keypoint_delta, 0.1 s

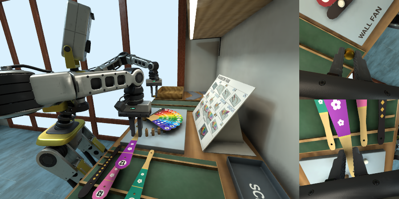R -59 260 464, 0 100 0, -98 0 18, 15. L 24 248 980, 0 100 0, -100 0 -1, 20. Base. Camera 1186, -1 27 96, 100 4 0

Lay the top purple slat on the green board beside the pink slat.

R495528466484500500515500498 L500500500520499500481499500 B500500500
